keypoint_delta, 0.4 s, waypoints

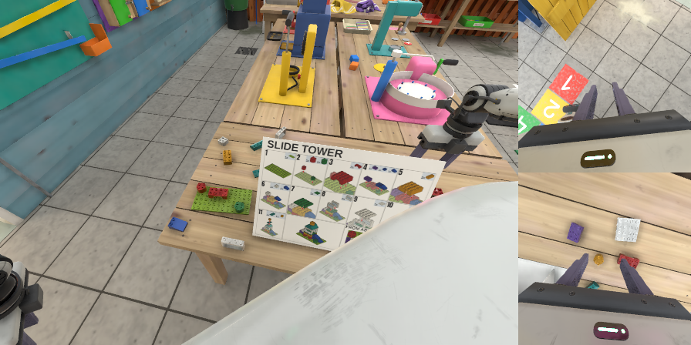R 521 521 439, -1 100 -1, 99 1 -10, 77. L -457 523 18, -33 92 -20, -52 0 86, 37. Base. Head -29 50. Camera 611, 0 77 64, 100 0 0

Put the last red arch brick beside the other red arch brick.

R572536474503500515499499490 L500500500500500500500500500 B500500500
